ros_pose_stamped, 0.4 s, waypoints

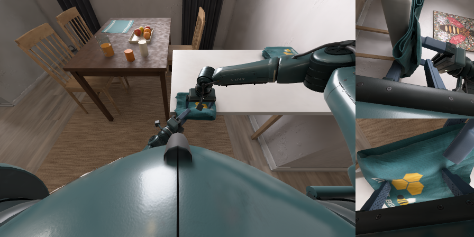R 530 -108 802, 20 -1 -98, 1 100 -1, 108. L 477 -48 800, 74 -67 6, -8 -1 100, 42. Base. Head 0 54. Camera 102 0 1286, 58 0 -81, 0 -100 0
right_pose: {position: {x: 0.5302, y: -0.1083, z: 0.8017}, orientation: {x: 0.003, y: 0.995, z: -0.003, w: 0.102}}
right_gripper: {position: 0.1076}
left_pose: {position: {x: 0.4767, y: -0.0484, z: 0.8004}, orientation: {x: 0.636, y: 0.260, z: 0.313, w: 0.656}}
left_gripper: {position: 0.0423}
base: {forward: 0.0000, left: 0.0000, turn_left: 0.000}
head: {pan: 0.001, tilt: 0.948}

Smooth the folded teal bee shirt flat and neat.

right_pose: {position: {x: 0.5301, y: -0.1083, z: 0.7999}, orientation: {x: 0.003, y: 0.995, z: -0.004, w: 0.101}}
left_pose: {position: {x: 0.4830, y: -0.0491, z: 0.8002}, orientation: {x: 0.650, y: 0.298, z: 0.276, w: 0.642}}
base: {forward: -0.0001, left: 0.0000, turn_left: 0.000}
